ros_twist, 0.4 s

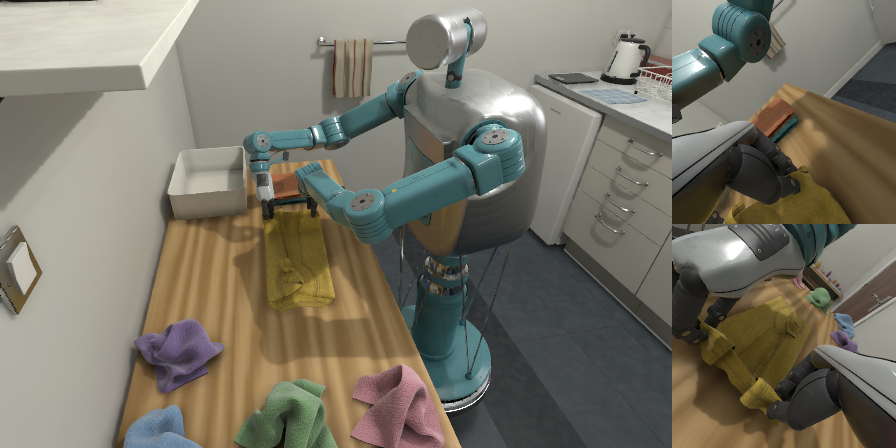R 557 -151 64, 0 -9 -100, 4 99 -9, 2, tips 16 33 125, 21 50 126, 5 51 126. L 420 -143 65, -1 -8 -100, 4 100 -8, 2, tips 15 -35 125, 22 -51 126, 6 -53 125. Base. Camera 584 962 772, -18 -81 -56, -98 21 0

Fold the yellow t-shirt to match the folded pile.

right_twist: {linear: {x: 0.003, y: 0.055, z: 0.059}, angular: {x: -0.17, y: 0.02, z: 0.00}}
right_gripper: {position: 0.000}
right_thumb: {thumb_x: 0.000, thumb_y: 0.000, thumb_z: 0.000}
right_index: {index_x: 0.000, index_y: 0.000, index_z: 0.000}
right_middle: {middle_x: 0.000, middle_y: 0.000, middle_z: 0.000}
left_twist: {linear: {x: 0.004, y: 0.059, z: 0.060}, angular: {x: -0.15, y: 0.00, z: -0.01}}
left_gripper: {position: 0.000}
left_thumb: {thumb_x: 0.000, thumb_y: 0.000, thumb_z: 0.000}
left_index: {index_x: 0.000, index_y: 0.000, index_z: 0.000}
left_middle: {middle_x: 0.000, middle_y: 0.000, middle_z: 0.000}
cmd_vel: {linear: {x: 0.000, y: 0.000}, angular: {z: 0.000}}
